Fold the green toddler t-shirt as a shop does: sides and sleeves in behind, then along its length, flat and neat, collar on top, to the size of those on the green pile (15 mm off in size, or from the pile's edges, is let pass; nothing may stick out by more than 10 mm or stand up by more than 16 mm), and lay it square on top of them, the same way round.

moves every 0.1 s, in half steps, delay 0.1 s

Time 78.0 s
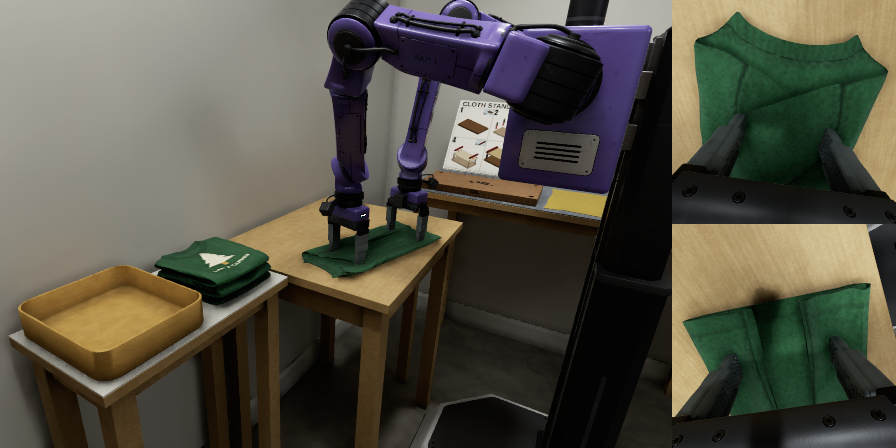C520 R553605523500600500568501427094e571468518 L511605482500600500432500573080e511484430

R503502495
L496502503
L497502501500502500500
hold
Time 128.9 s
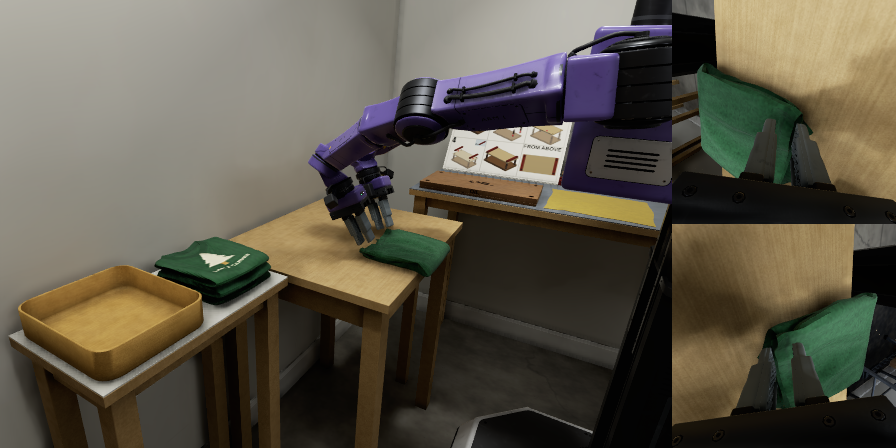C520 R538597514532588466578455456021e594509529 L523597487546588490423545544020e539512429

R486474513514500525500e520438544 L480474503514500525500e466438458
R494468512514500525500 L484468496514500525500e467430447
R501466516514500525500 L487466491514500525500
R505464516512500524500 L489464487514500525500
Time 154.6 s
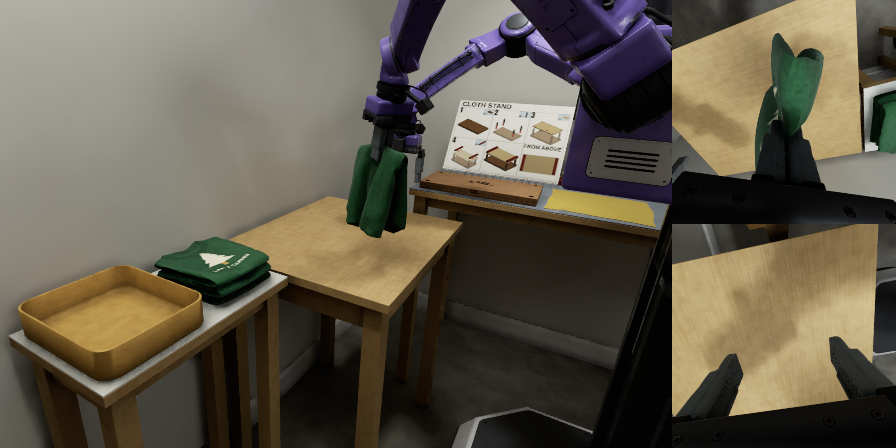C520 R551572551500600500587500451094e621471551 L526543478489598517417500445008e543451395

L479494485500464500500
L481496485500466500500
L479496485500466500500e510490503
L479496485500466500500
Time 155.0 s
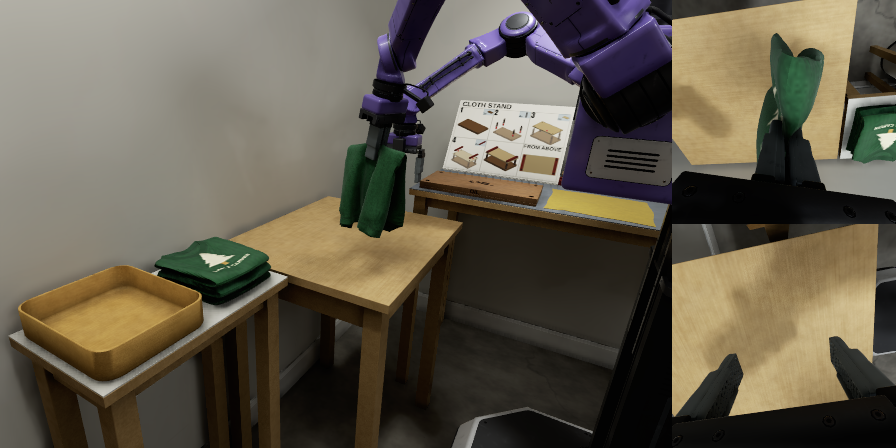C520 R551572551500600500587500451094e621471551 L522542476486598515429500430008e545448395

L479496485500466500500
L479494485500466500500
L481494485499466502500
L481494485499464502500
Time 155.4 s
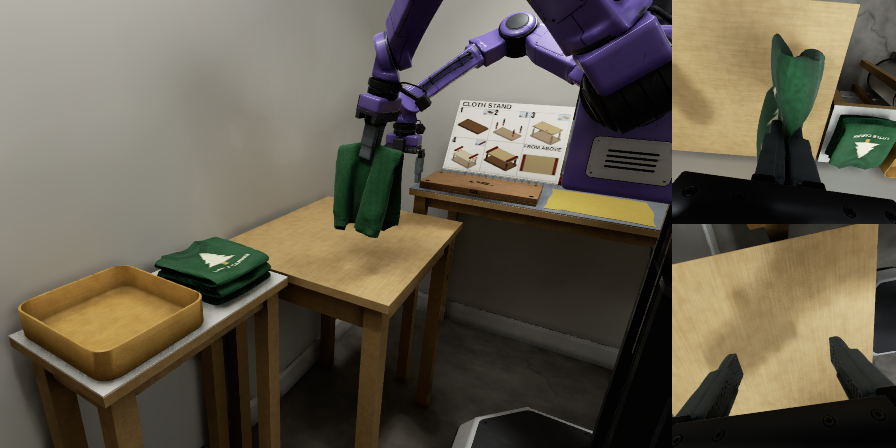C520 R551572551500600500587500451094e621471551 L519541474483598512443500418008e547447396

L481496485500464500500
L479496485500464500500
L479496485500466500500
L479496485500466500500e507496508
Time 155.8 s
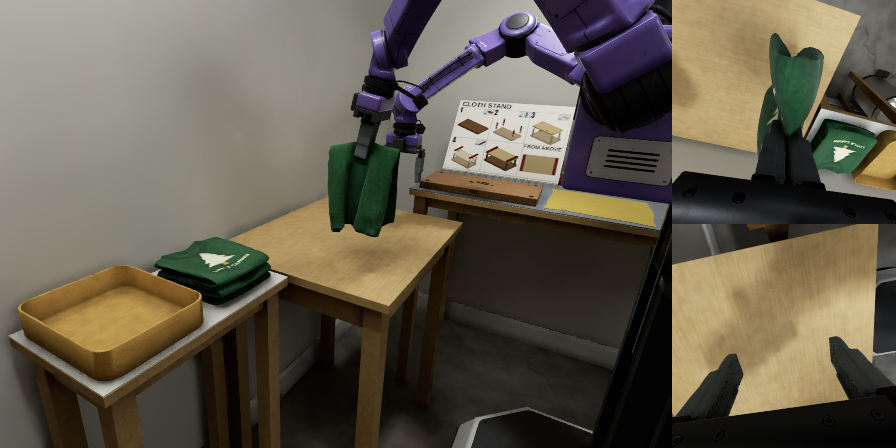C520 R551572551500600500587500451094e621471551 L516541471481598508460500408008e550445398

L479496485500466500500
L479496485500466500500
L479496485500466500500
L480494487499466502500
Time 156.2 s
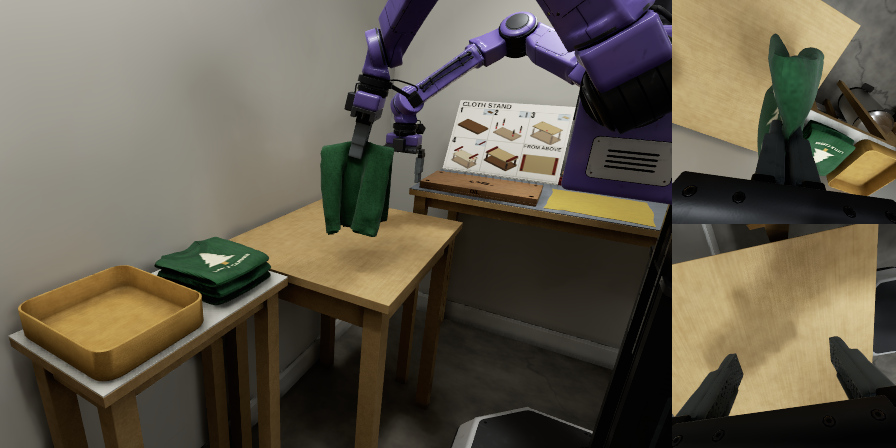C520 R551572551500600500587500451094e621471551 L512540469480598505478500403008e551444399

L481496488499468502500
L483496489500472500500
L487498491500476500500
L488498492500482500500
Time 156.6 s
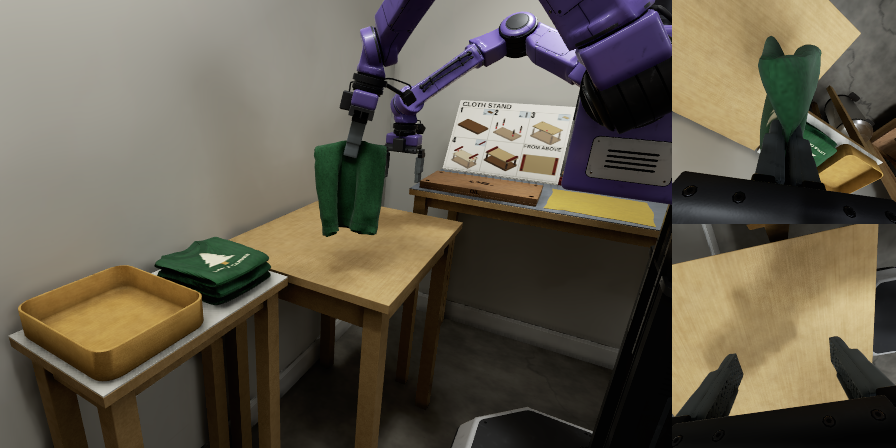C520 R551572551500600500587500451094e621471551 L509540467479598501494500400008e553443402

hold
hold
hold
hold
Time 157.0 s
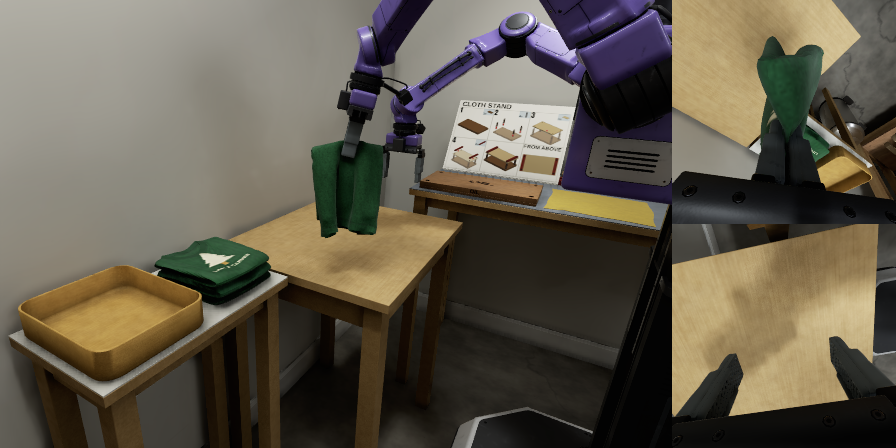C520 R551572551500600500587500451094e621471551 L508540467479598500500500400008e553443403

hold
hold
hold
hold
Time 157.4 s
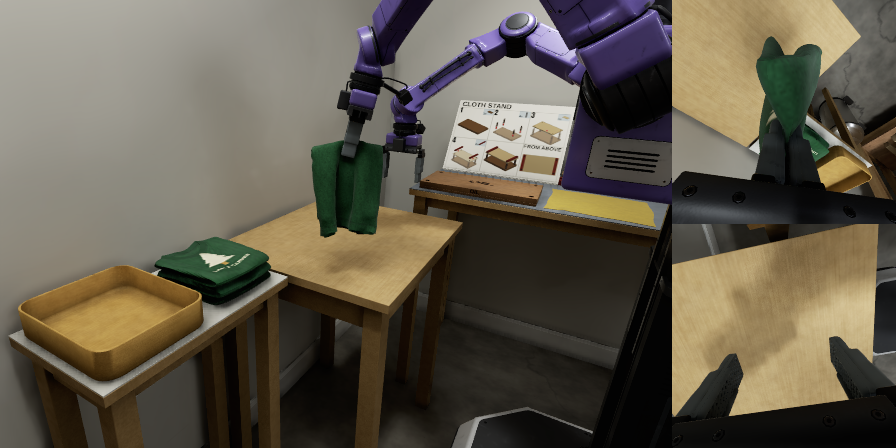C520 R551572551500600500587500451094e621471551 L508540467479598500501500400008e553443403

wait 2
L499500497500498500500
L497500496500496500500
L494498495500492500500
L490498493500486500500
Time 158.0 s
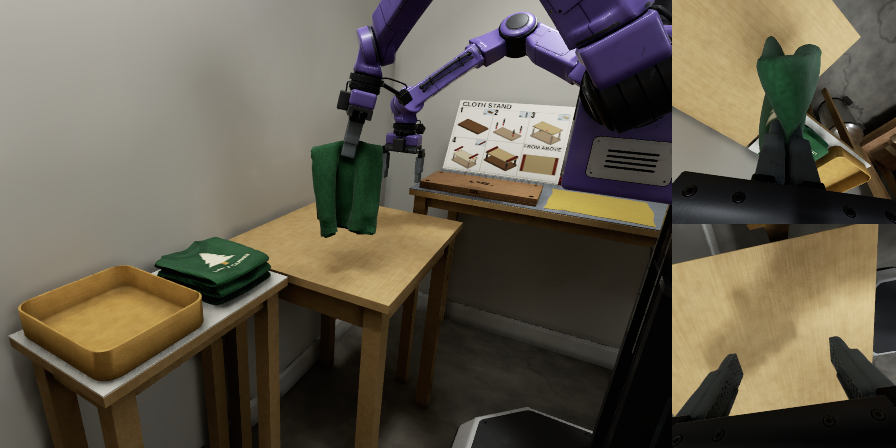C520 R551572551500600500587500451094e621471551 L508540466479598500502500400008e553443403

L486498488500480500500
L482498486500472500500e500502504
L479496485500468500500
L475496483500466500500
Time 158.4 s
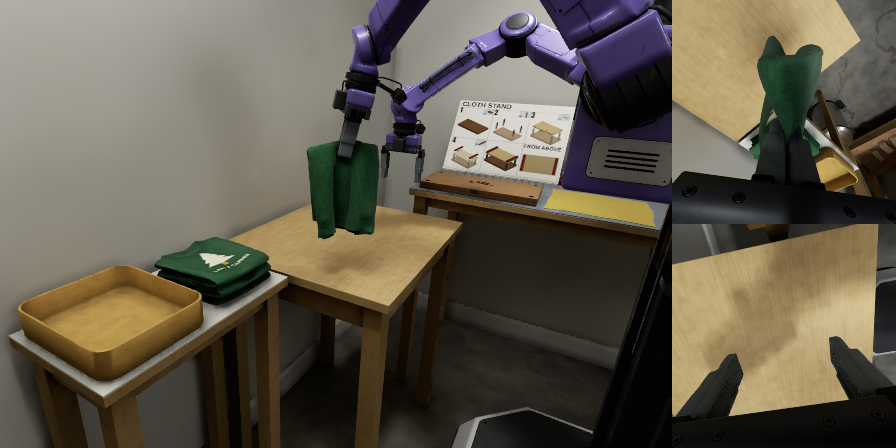C520 R551572551500600500587500451094e621471551 L506539465480598498513500401007e553443403

L474496480500466500500
L473496482500466500500
L473498482500464500500
L472498481499464502500
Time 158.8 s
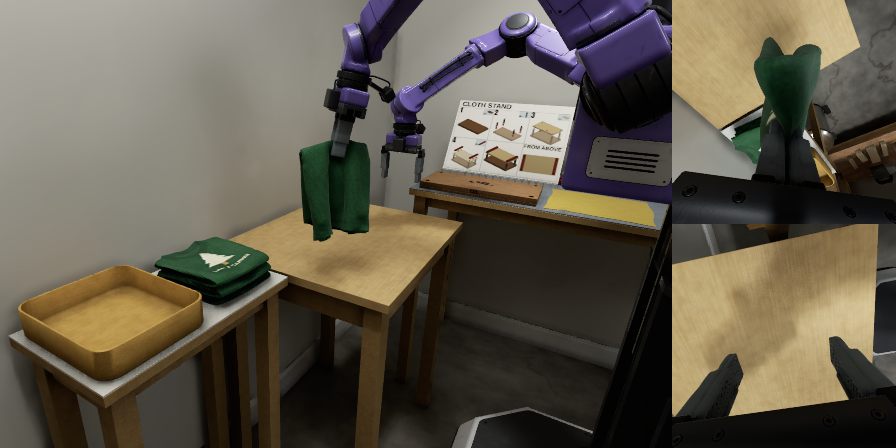C520 R551572551500600500587500451094e621471551 L502539462481598494531500405007e553443405

L473498482499464502500
L472496481499466502500
L472496481502466501500
L470496480502466501500
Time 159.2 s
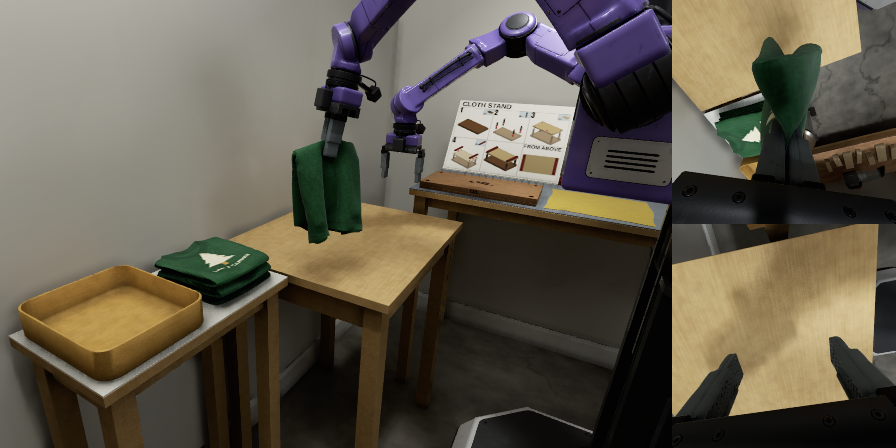C520 R551572551500600500587500451094e621471551 L497539459482598490549500413007e554444407

L470498480502466501500e491508504
L470498480501464503500e490510506
L469498482501464503500
L469496482501464503500
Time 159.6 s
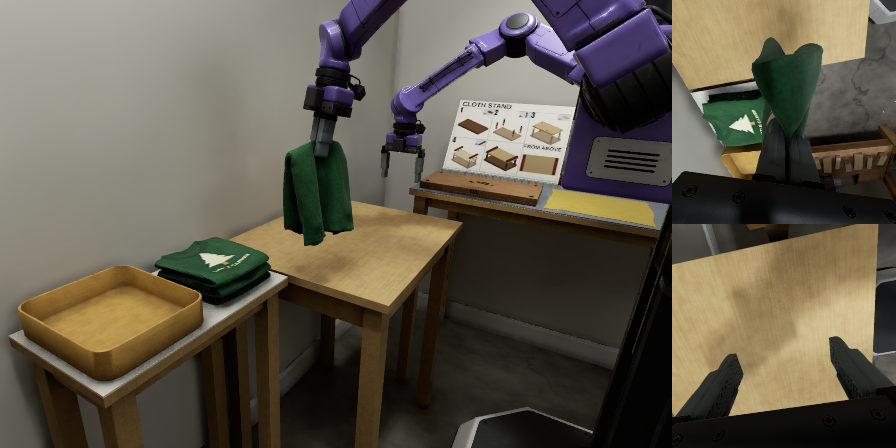C520 R551572551500600500587500451094e621471551 L492538456483598488564501423007e552445408

L467496481501466503500
L466498483504466502500
L464498482503466504500
L464498482503466504500
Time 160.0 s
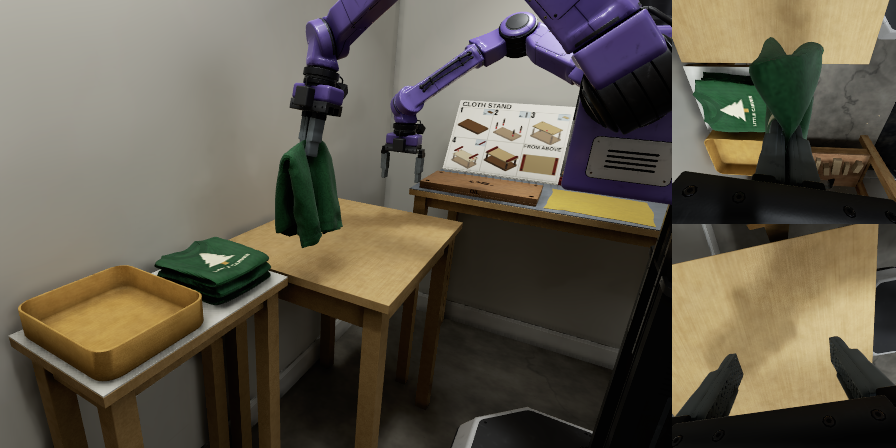C520 R551572551500600500587500451094e621471551 L487538453485598485578503437007e551447410

L464498482503470504500
L461498484503478506500
L456500484506488510500
L453500482509494514500
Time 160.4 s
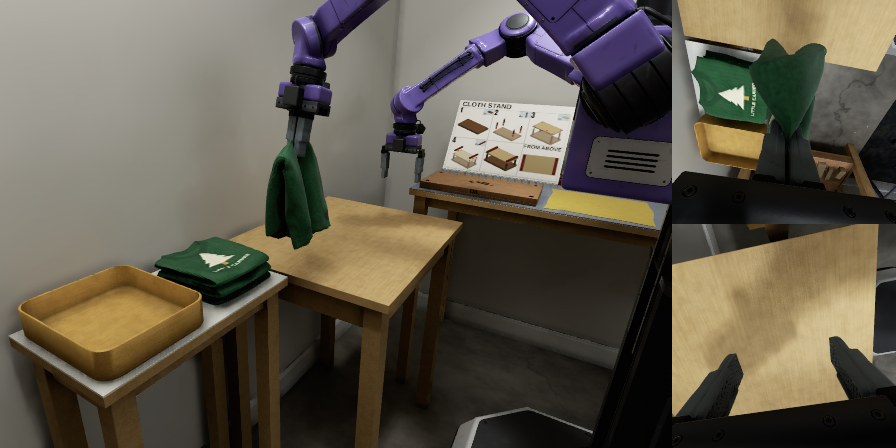C520 R551572551500600500587500451094e621471551 L481538451485598485586505450007e549449411

L448500482510498516500
L447498481509500518500
L446498483509500518500
L443498484507500517500
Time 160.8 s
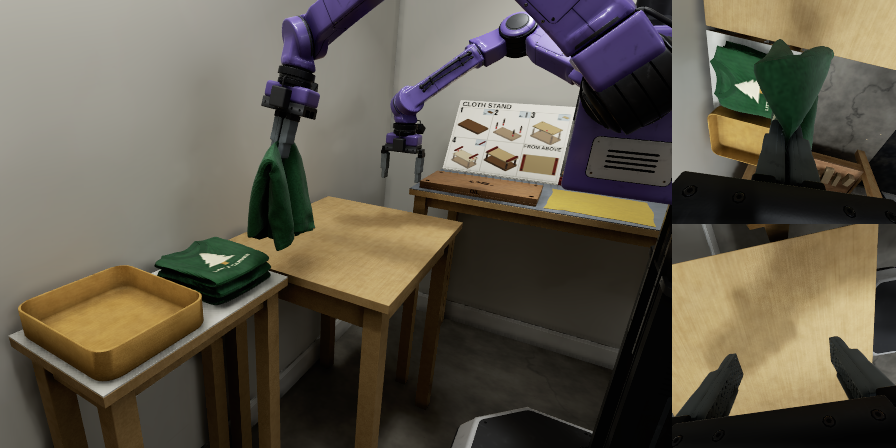C520 R551572551500600500587500451094e621471551 L473538448477597489586515451007e548450410

L442498486508500515500
L442500486508500515500e481512484
L443500489510500516500
L442500490510500516500
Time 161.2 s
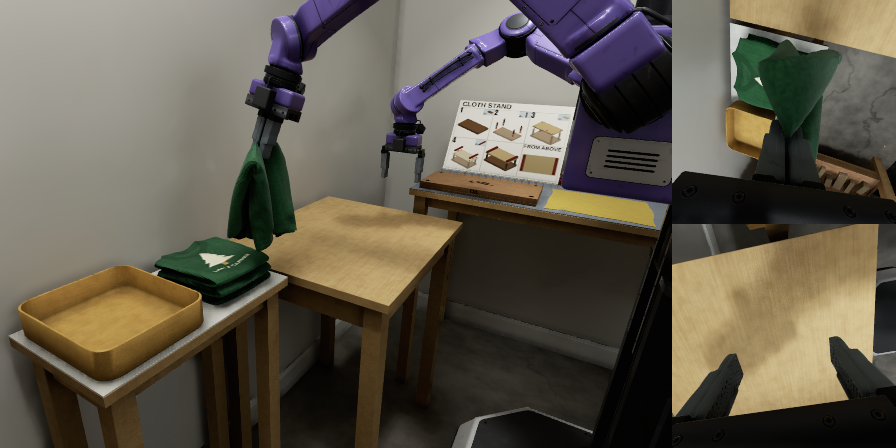C520 R551572551500600500587500451094e621471551 L464538446469595493585524452007e546452408

L443498493509500518500
L445498497509500518500
L446500499509500518500
L447500502510500519500
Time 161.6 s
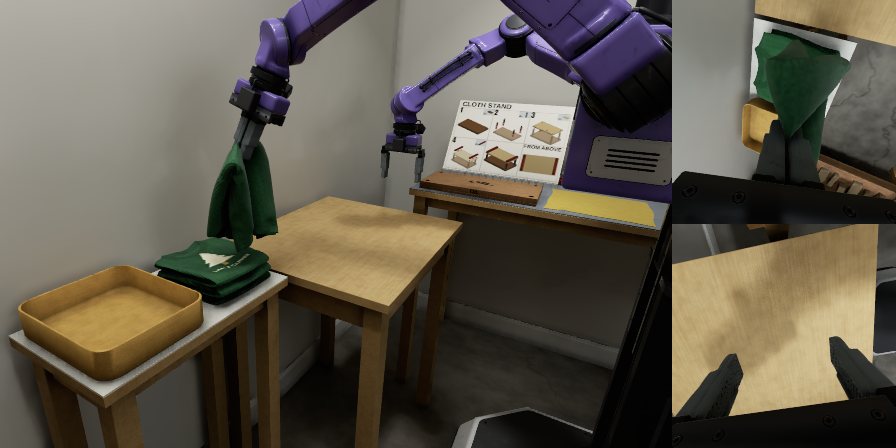C520 R551572551500600500587500451094e621471551 L455538445461592498582534454007e543454406

L448500505511502522500
L447502506512502524500
L445502510514500525500
L446504513513500527500
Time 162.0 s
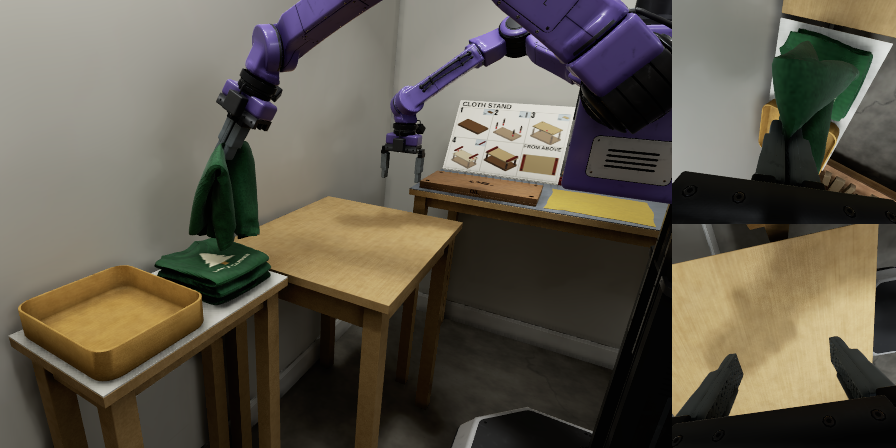C520 R551572551500600500587500451094e621471551 L447538446451587504577546456007e541456407

L445508515513500527500
L446508517515500528500
L446510517514500525500
L450508519515500523500
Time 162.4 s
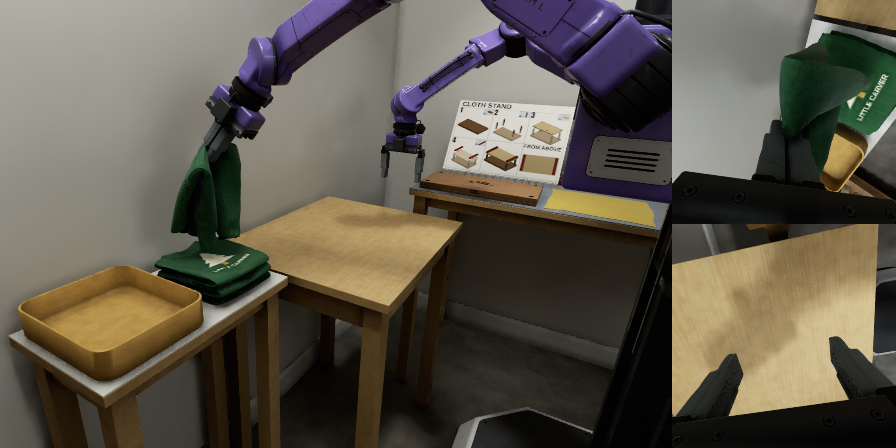C520 R551572551500600500587500451094e621471551 L438539448439579510570559460007e540459409

L455508517511500522500
L464506517510500519500
L474506511506500514500
L485502508
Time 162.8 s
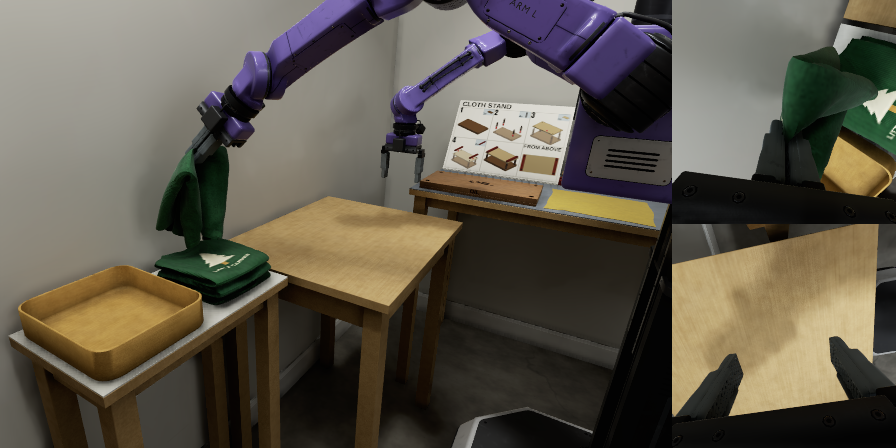C520 R551572551500600500587500451094e621471551 L431541451431571515563569464007e538464413

hold
hold
L500500500502500501500
hold
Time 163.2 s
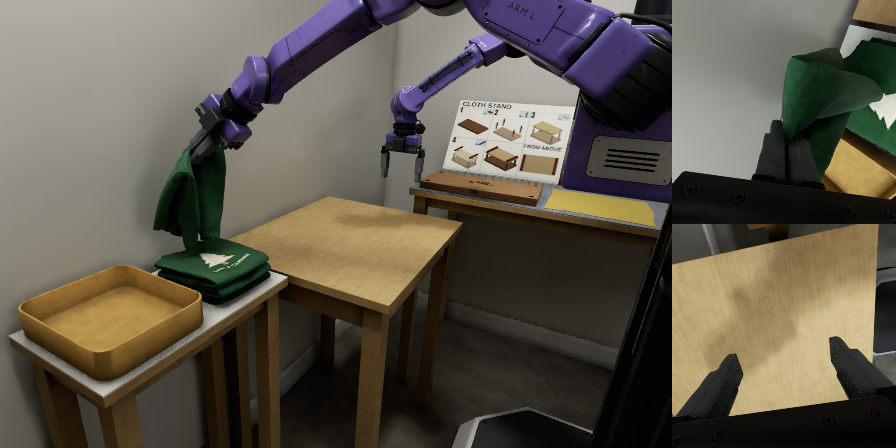C520 R551572551500600500587500451094e621471551 L430541452429569516561571465007e538466414

L500500500
hold
hold
hold
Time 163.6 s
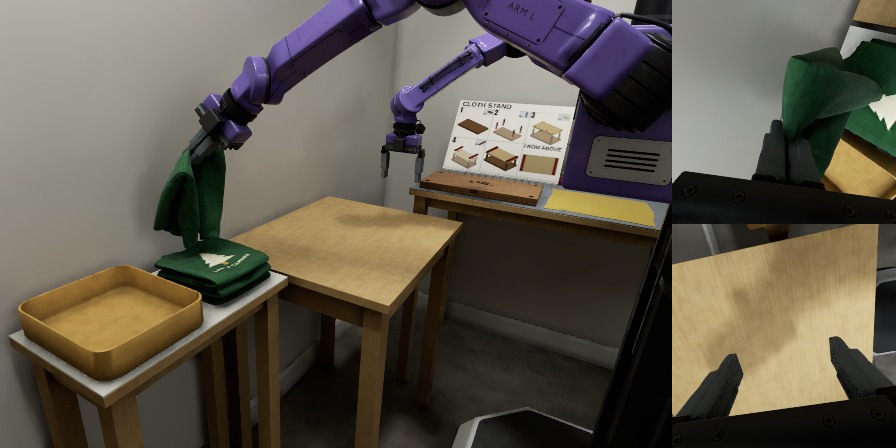C520 R551572551500600500587500451094e621471551 L430541452429569516561571465007e538466414

hold
hold
hold
hold
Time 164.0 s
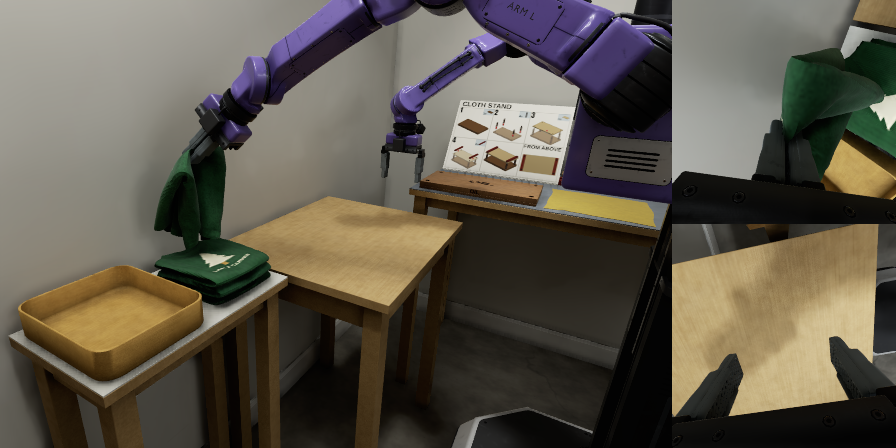C520 R551572551500600500587500451094e621471551 L430541452429569516561571465007e538466414

hold
hold
hold
hold
hold
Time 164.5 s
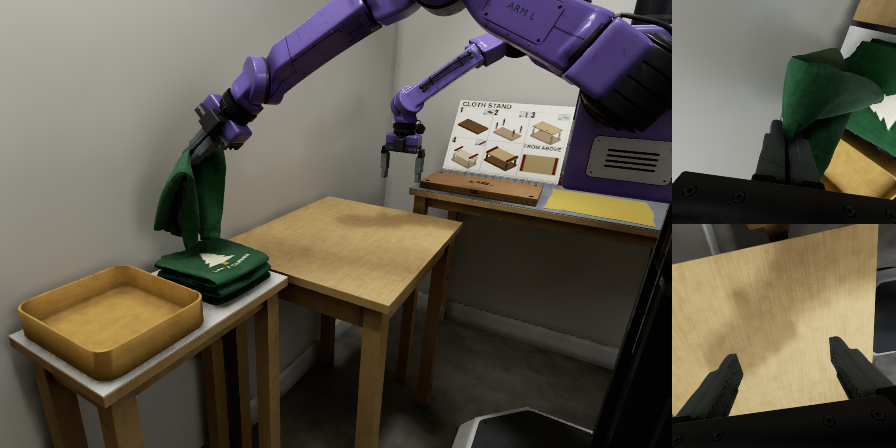C520 R551572551500600500587500451094e621471551 L430541452429569516561571465007e538466414

L496498503
L490498506
L482498509501500503500
L476500512503500504500
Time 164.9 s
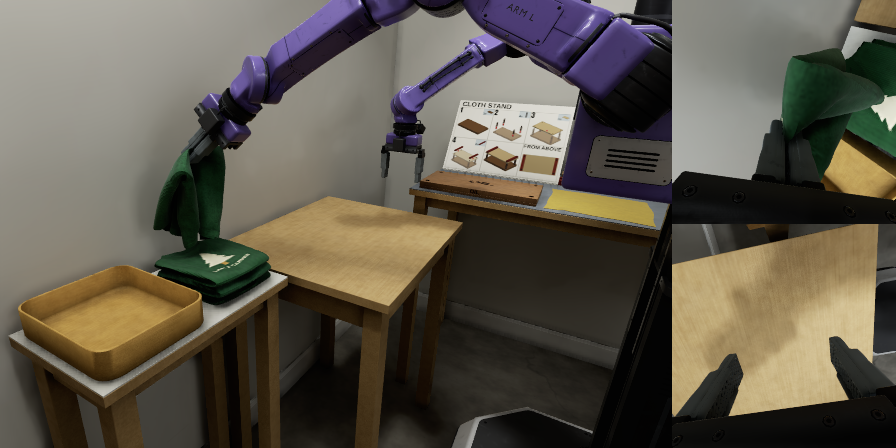C520 R551572551500600500587500451094e621471551 L429541453429569516561571465007e537466414

L469500516503500506500
L468500519503500506500
L467500521504500509500
L468500519
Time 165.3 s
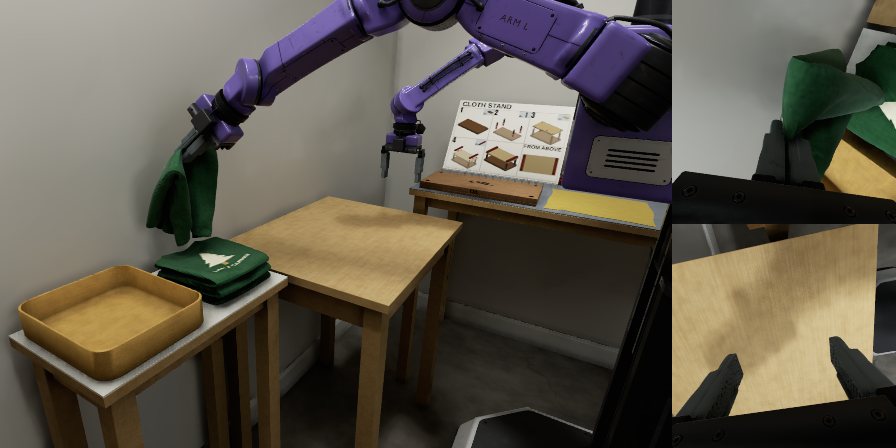C520 R551572551500600500587500451094e621471551 L424541455428567517559573467007e535471414

L468500517504500509500
L472500515
L475502514505500507500
L478504511505500507500
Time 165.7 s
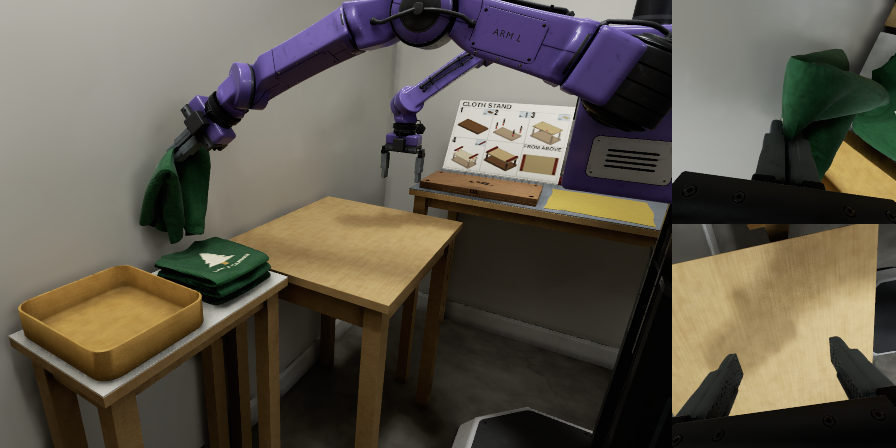C520 R551572551500600500587500451094e621471551 L419541458425564518557576468007e533478416

L481504510505500507500
L484506510503500506500
L486514509502500505500
L487522507
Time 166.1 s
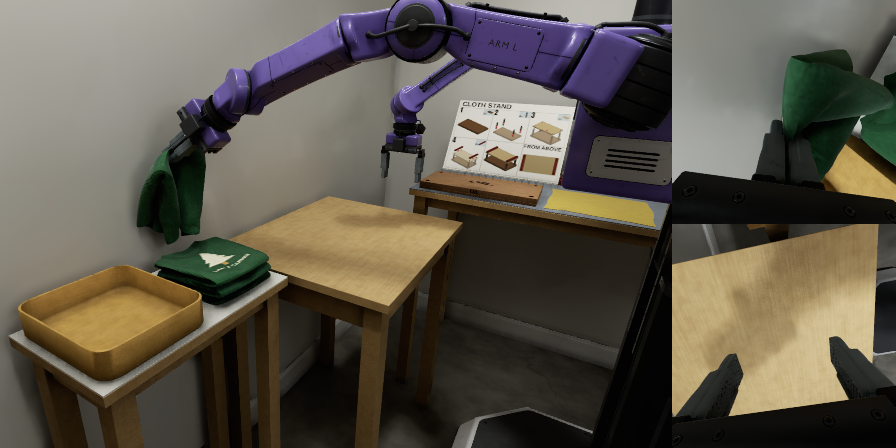C520 R551572551500600500587500451094e621471551 L416542460423561520554579470007e532483416

L490530506
L491532504501502503500
L495530502503502504500
L500526500
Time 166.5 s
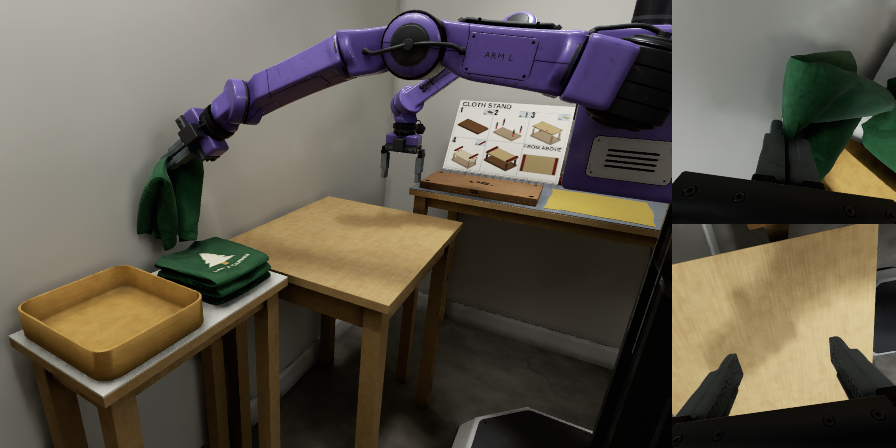C520 R551572551500600500587500451094e621471551 L415547461422560520553579470007e531489417

L505522498501500503500
L511520497
L515518492
L520516488
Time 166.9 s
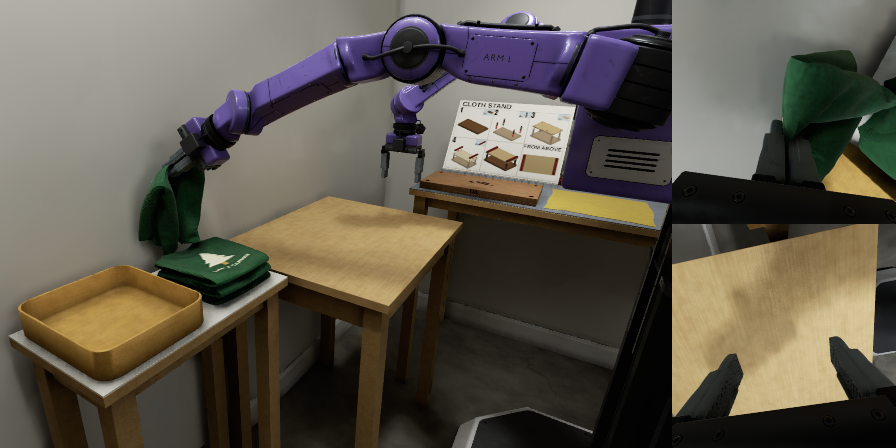C520 R551572551500600500587500451094e621471551 L416551460421558521552580470007e531490418

L526514484502500501500
L532510483
L533508479
L533506479
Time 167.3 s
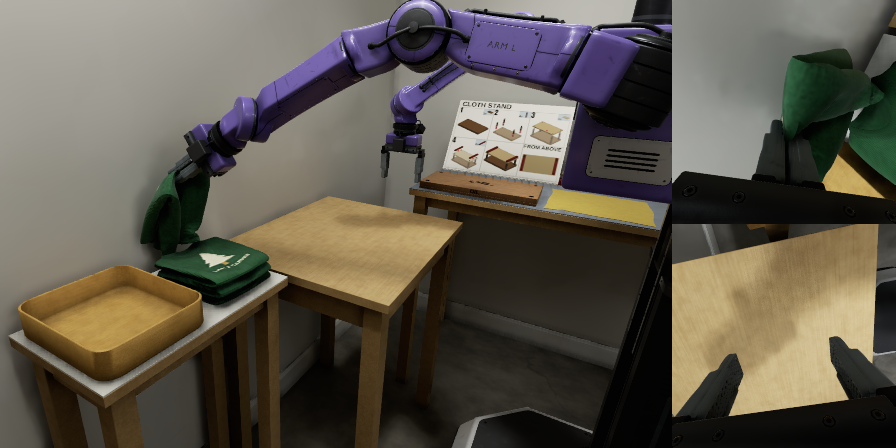C520 R551572551500600500587500451094e621471551 L419553458421558521551581471007e533485420

L528502481499498502500
L523502487
L514500491
hold
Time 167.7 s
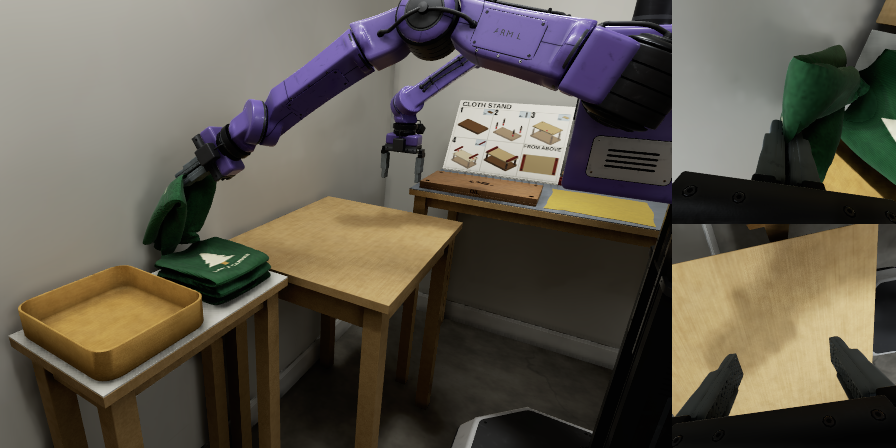C520 R551572551500600500587500451094e621471551 L424554456421557521551581471007e536480423

hold
L501500498
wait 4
L504500497
L509500496502500501500
